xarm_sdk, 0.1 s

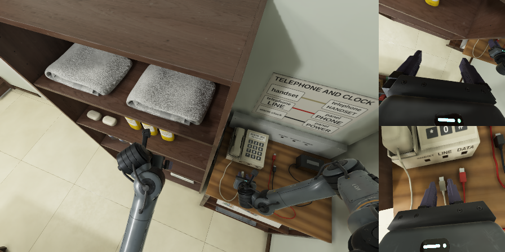R 283 -386 814, 43 -46 -77, -73 -69 0, 29. L 458 -19 1106, 15 -23 -96, -65 -76 8, 94. Base. Camera 218 -31 1773, 43 -23 -88, -47 -88 0
right.set_servo_cartesian([283.4, -386.1, 814.1, 179.7, -39.5, -46.5])
right.set_gripper_position(259)
left.set_servo_cartesian([457.8, -18.8, 1106.2, 175.3, -15.2, -39.3])
left.set_gripper_position(850)
base.move(0.0, 0.0, 0.0)

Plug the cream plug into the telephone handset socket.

right.set_servo_cartesian([283.4, -386.2, 802.7, 179.8, -39.3, -46.5])
right.set_gripper_position(227)
left.set_servo_cartesian([457.7, -18.9, 1106.1, 175.3, -15.2, -39.4])
